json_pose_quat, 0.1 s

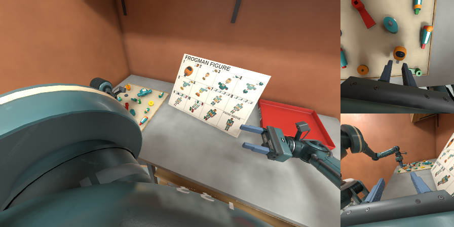R 469 82 149, -53 85 7, 85 53 0, 70. L 210 550 48, 11 1 -99, 14 -99 1, 26. Base. Head 47 44. Camera 85 60 527, 49 53 -69, 73 -68 0
{"right": {"position": [0.469, 0.082, 0.149], "rotation": [0.638, -0.331, -0.598, -0.356], "gripper": 0.070}, "left": {"position": [0.210, 0.550, 0.048], "rotation": [0.001, 0.996, 0.072, 0.056], "gripper": 0.026}, "base": [0.000, 0.000, 0.000], "head": [0.819, 0.767]}

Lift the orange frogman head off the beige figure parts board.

{"left": {"position": [0.211, 0.550, 0.032], "rotation": [0.000, 0.996, 0.071, 0.058]}}
